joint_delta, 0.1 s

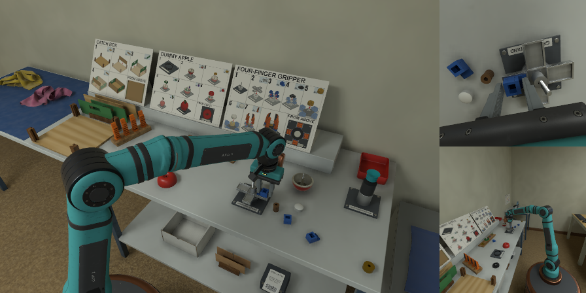R joints -40 11 97 0 72 -30, 589 452 65, -1 0 -100, -94 34 0, 35. Base. Camera 563 -353 891, -13 78 -61, 99 15 -3

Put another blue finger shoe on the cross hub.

R504495478500527491500 B500500500
